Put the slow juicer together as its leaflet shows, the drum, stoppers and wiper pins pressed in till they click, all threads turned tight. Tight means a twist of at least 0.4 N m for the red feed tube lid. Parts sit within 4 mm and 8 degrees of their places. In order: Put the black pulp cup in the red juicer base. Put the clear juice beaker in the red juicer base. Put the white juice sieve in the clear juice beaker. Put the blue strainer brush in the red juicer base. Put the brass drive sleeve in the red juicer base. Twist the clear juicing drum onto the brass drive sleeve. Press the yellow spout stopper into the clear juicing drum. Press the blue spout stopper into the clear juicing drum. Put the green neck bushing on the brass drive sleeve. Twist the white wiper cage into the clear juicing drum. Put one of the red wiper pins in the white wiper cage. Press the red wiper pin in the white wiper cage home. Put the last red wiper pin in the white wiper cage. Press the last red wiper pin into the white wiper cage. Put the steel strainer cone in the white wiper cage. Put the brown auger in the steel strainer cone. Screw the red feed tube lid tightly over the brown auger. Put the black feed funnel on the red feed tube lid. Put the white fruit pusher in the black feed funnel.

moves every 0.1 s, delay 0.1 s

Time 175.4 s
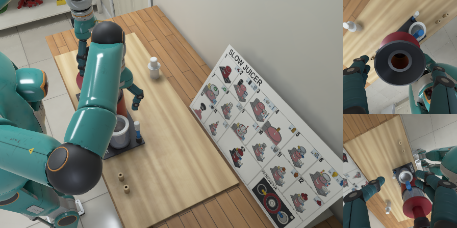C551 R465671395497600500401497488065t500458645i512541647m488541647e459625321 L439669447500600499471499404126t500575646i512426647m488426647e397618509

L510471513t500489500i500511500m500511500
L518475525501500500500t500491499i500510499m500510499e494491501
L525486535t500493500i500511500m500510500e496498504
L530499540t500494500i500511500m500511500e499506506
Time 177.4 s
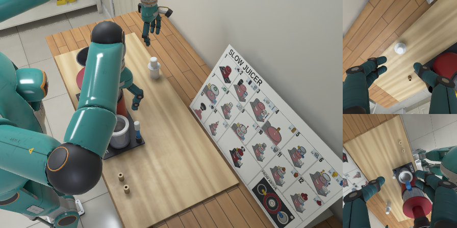C551 R465671395497600500401497488065t500458645i512541647m488541647e459625321 L481701506500600502470502405057t500538645i512464646m488463646e406645508

L500538499
L500526500
L500514500
hold
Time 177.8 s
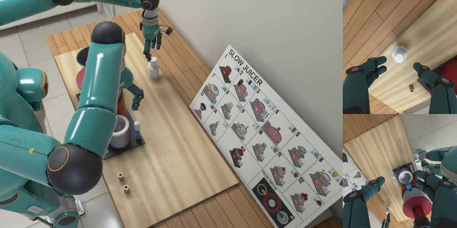C551 R465671395497600500401497488065t500458645i512541647m488541647e459625321 L481716506500600502470502405057t500538645i512464646m488463646e407652508

hold
hold
hold
L501507500t500495500i500505500m500505500
L501514500
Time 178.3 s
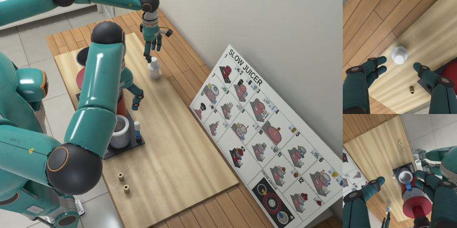C551 R465671395497600500401497488065t500458645i512541647m488541647e459625321 L481717506500600502470502405056t500537645i512464646m488464646e407652508

L501518500
L501518500500500499500t500496500i500505500m500505500
L500515500t500496500i500505500m500505500
L500509500t500496500i500505500m500505500
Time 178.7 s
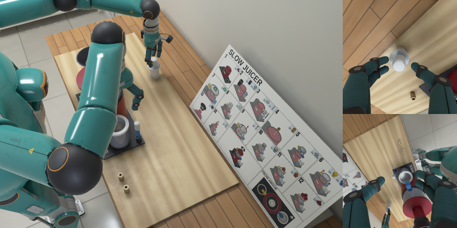C551 R465671395497600500401497488065t500458645i512541647m488541647e459625321 L481725506501600502470502405044t500532645i512470647m488470646e407656507

Lt500496500i500505500m500505500
Lt500496500i500505500m500505500
Lt500496500i500505500m500505500
Lt500496500i500505500m500505500
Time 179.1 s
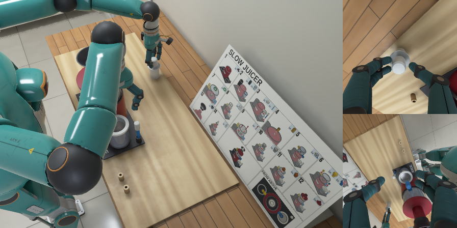C551 R465671395497600500401497488065t500458645i512541647m488541647e459625321 L481726506501600502470502405033t500526645i512477646m488476646e407657507

Lt500496500i500505500m500505500
Lt500496500i500505500m500505500
Lt500496500i500505500m500505500
Lt500496500i500505500m500505500
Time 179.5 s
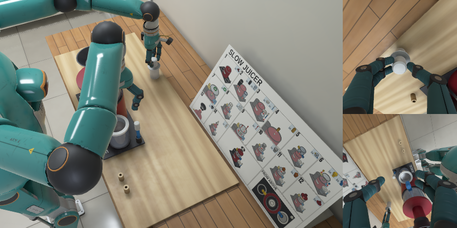C551 R465671395497600500401497488065t500458645i512541647m488541647e459625321 L481726506501600502470502405024t500523645i512481647m488481647e407657507

Lt500501500i500499500m500502500
Lt500495498i500504498m500504498
Lt500488496i500509497m500508497
L500499500t500486495i500511496m500509496
L501488500t500489497i500508498m500507498
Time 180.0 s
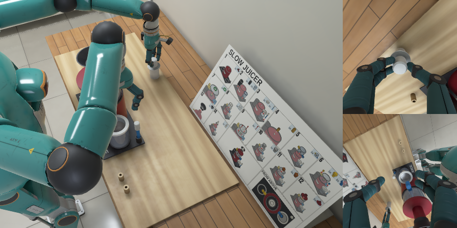C551 R465671395497600500401497488065t500458645i512541647m488541647e459625321 L481726506501600502470502405021t500521645i512483646m488482646e407657507

L501475500
L500463500m500507498
L499455500
L500450500
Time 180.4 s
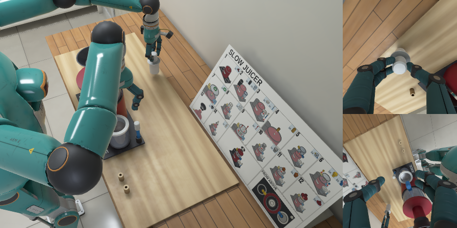C551 R465671395497600500401497488065t500458645i512541647m488541647e459625321 L481713506501600502470502405021t500521645i512482647m488482646e406649508

L500450501
L501449501
L500449500
L499449498
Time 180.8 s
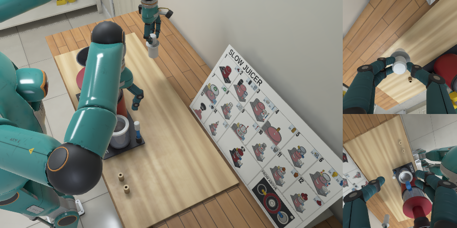C551 R465671395497600500401497488065t500458645i512541647m488541647e459625321 L481691506501600501470502405021t500521645i512482647m488482646e407637505

L497450496
L492453489
L486458481
L480464474
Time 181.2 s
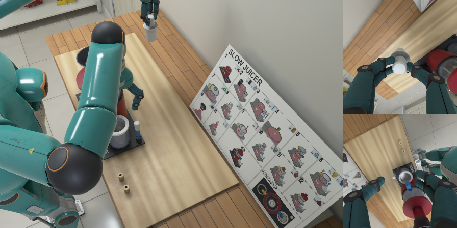C551 R465671394497600500401497488065t500458645i512541647m488541647e459625321 L479669502501600501470502405021t500521645i512482647m488482646e405627503

L477469468
L475474466t500489496i500509497m500508497e486480507
L474476464t500488495i500511496m500510496e486480505
L473477464t500486495i500512496m500511497e486477501
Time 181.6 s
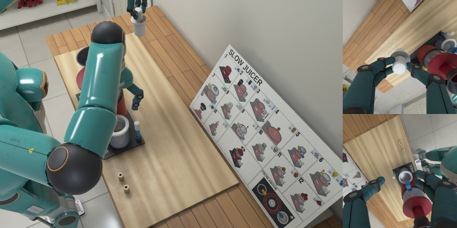C551 R465671395497600500401497488065t500458645i512541647m488541647e459625321 L469656488502600502469502405021t500521645i512482647m488482646e399618506

L473478464m500511496e488477498
Re498497500 L473476464499499500500e490480496
L474478464e492482494
L474476463e489475489
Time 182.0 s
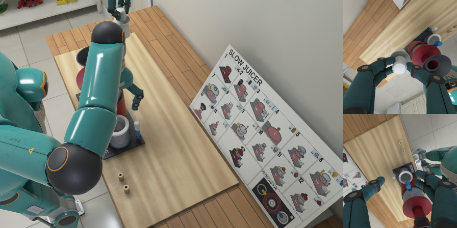C551 R465671395497600500401497488065t500458645i512541647m488541647e459624321 L455644469502600501470502405021t500521645i512483646m488483646e394608505

L473479464e490477488
L472479462e492480487
L473488463e495486489
L478508470
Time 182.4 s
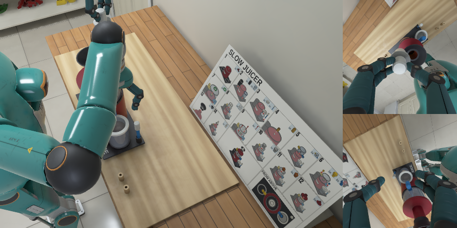C551 R465671394497600500401497488065t500458645i512541647m488541647e459624321 L445637455502600501470502405020t500521645i512483646m488483646e390599500

L484524478
L492529490
L498524497
L500513500
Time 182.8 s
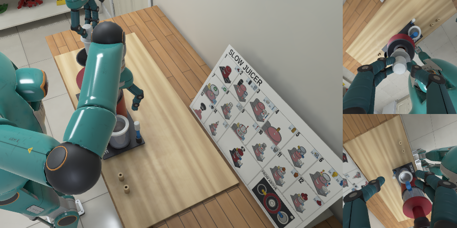C551 R465671395497600500401497488065t500458645i512541647m488541647e459624321 L439646447501600501470502405020t500521645i512483646m488483646e391602501

hold
hold
hold
hold
L499504500499500500500
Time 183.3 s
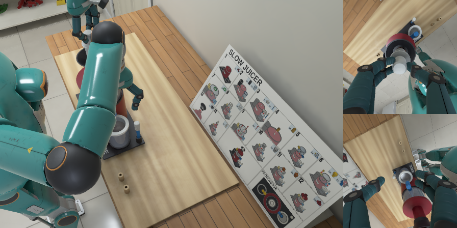C551 R465671394497600500401497488065t500458645i512541647m488541647e459624321 L439648447501600501470501405020t500521645i512483646m488483646e391602502

L498507501
L498507501
L499506500
L500506500
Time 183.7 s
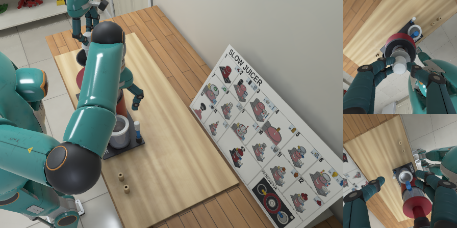C551 R465671395497600500401497488065t500458645i512541647m488541647e459624321 L438651447501600500470501405020t500521645i512483646m488483646e391604503

L500507500
L500509500
L500513500
L500518500e501504503
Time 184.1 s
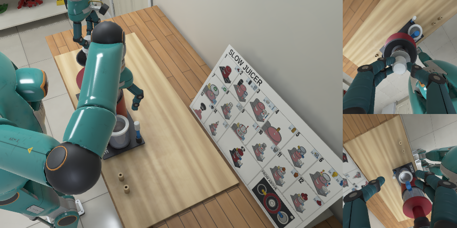C551 R465671395497600500401497488065t500458645i512541647m488541647e459624321 L439655447501600500470501405020t500521645i512483646m488483646e392605504

L500522500
L500522500
L500521500
L500514500
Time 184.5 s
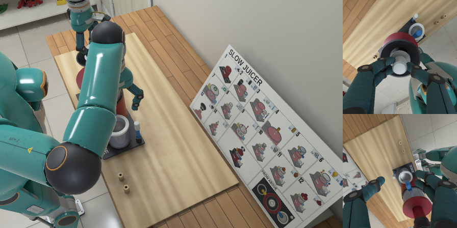C551 R465671395497600500401497488065t500458645i512541647m488541647e459624321 L439664447501600500470501404020t500521645i512483646m488483646e393609506

L500508500
hold
hold
hold
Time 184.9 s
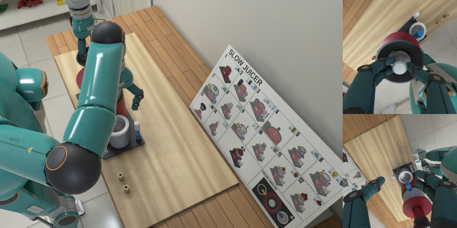C551 R465671395497600500401497488065t500458645i512541647m488541647e459624321 L439667447501600500470501404023t500522645i512481647m488482647e394609506

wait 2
Lt500493498i500506498m500505499
Lt500499500i500501500m500501500
Lt500501500i500498500m500498500
Lt500503500i500497500m500497500
Lt500504500i500496500m500496500
Lt500508500i500490500m500490500
hold
Lt500504500
hold
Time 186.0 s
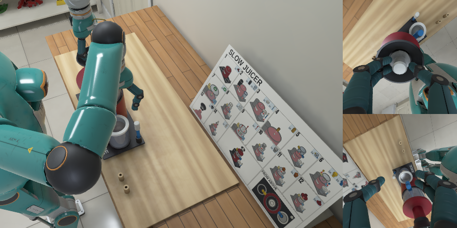C551 R465671395497600500401497488065t500458645i512541647m488541647e459624321 L439667447501600500470501404040t500530645i512472647m488473647e394609506

hold
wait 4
L500495500
L500485500
L497476505
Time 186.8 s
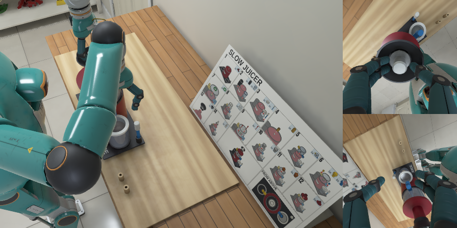C551 R465671395497600500401497488065t500458645i512541647m488541647e459624321 L439666447501600500470501404042t500530645i512471647m488471646e393608506

L492471513
L485474523
L480481533e471494524
L477489537e467498528
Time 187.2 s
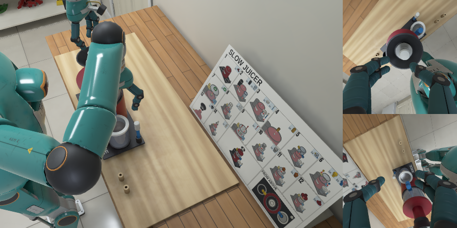C551 R465671394497600500401497488065t500458645i512541647m488541647e459624321 L434654454501600500470501405042t500530645i512471647m488471646e384605512

L476493539e466502529
L476496539e465505528
L475496539
L476496537
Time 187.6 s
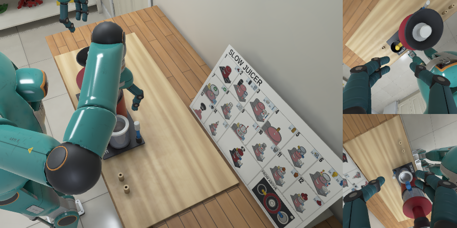C551 R465671395497600500401497488065t500458645i512541647m488541647e459624321 L423651472502600500470500405042t500530645i512471647m488471646e368607524

L478501536
L482505529
L488510519
L494510510
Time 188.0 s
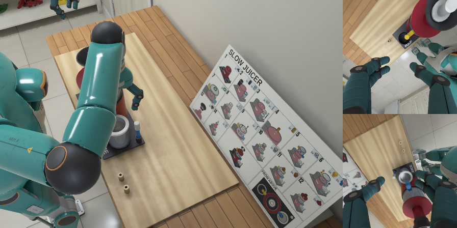C551 R465671395497600500401497488065t500458645i512541647m488541647e459624321 L413653485502600500470501405042t500530645i512471647m488471646e356611531

L498505504
hold
hold
hold
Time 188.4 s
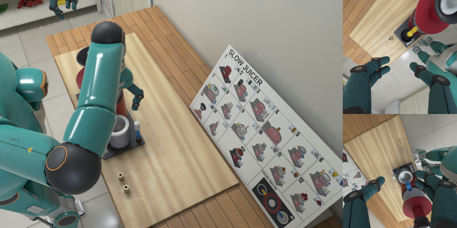C551 R465671394497600500401497488065t500458645i512541647m488541647e459624321 L412655487501600500470501405042t500530645i512471647m488471646e355612532

hold
hold
hold
hold
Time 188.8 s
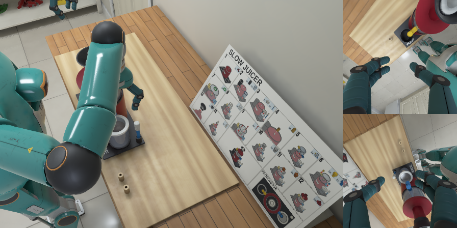C551 R465671395497600500401497488065t500458645i512541647m488541647e459624321 L413655487501600500470501405042t500530645i512471647m488471646e355612532

hold
hold
hold
hold
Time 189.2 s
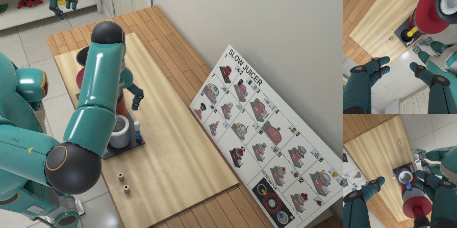C551 R465671395497600500401497488065t500458645i512541647m488541647e459624321 L413655487501600500470501405042t500530645i512471647m488471646e355612532

done
